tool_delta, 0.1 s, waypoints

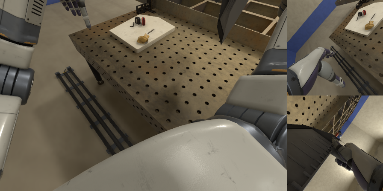R 501 146 754, 97 21 11, -16 19 97, 0, tips 65 97 78, 20 29 72, 5 30 69, -9 28 64, -21 30 61. L -217 184 462, 0 100 0, 46 0 -89, 96, tips 15 12 123, 21 -106 124, 4 -106 125, -13 -107 122, -28 -104 102. Base. Camera 687, 0 84 55, 100 0 0

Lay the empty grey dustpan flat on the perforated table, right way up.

R499497501499502500500t500499501i500500494m500502494r500502493l500501495 L501501500500500500500 B516504553
